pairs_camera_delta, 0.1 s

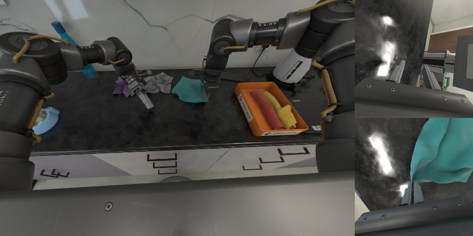R 148 -106 618, 0 55 83, -5 -83 55, 3. L -133 -60 572, 54 83 15, 3 16 -99, 46. Base. Head -3 56. Camera 521, 0 -56 -83

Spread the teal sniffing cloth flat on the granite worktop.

R: position x=-2 y=+23 z=-13 rotation rx=-0.5 ry=-0.8 rz=+0.6 grip=+3 | L: position x=+0 y=+0 z=+0 | base forward=+0 left=+0 turn_left=+0.0
